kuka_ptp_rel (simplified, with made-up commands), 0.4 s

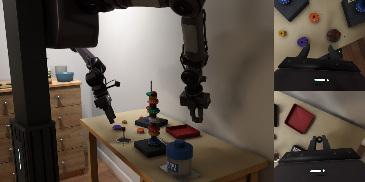R joints 69 78 -111 105 -28 -16 -88, 433 -363 881, 35 9 -93, 25 -97 0, 20. L joints 56 27 -117 113 -31 -55 -74, 260 -9 843, 26 -25 -93, -69 -72 0, 64. Torso joints 862. Base. Camera -467 -968 1214, 67 72 -20, 73 -68 -2

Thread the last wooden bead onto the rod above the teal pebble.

R: PTP_REL {A1 5.52, A2 -9.40, A3 6.06, A4 -1.02, A5 -13.37, A6 -0.95, A7 7.49}
R: GRIP(0.1)
L: PTP_REL {A1 -0.01, A2 -0.01, A3 -0.02, A4 0.03, A5 0.02, A6 -0.06, A7 0.00}
